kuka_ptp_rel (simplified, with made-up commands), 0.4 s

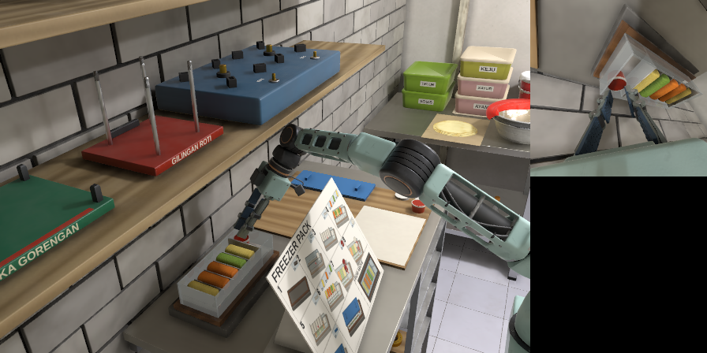R joints -9 55 -44 59 70 70 96, 768 -9 123, 40 39 -83, -72 70 -2, 29. Torso joints 339. Base. Camera 168 881 825, 45 -77 -46, -87 -48 -5

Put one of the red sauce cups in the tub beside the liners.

PTP_REL {A1 0.13, A2 0.09, A3 -0.05, A4 -0.34, A5 -0.14, A6 0.30, A7 0.25}
GRIP(0.5)
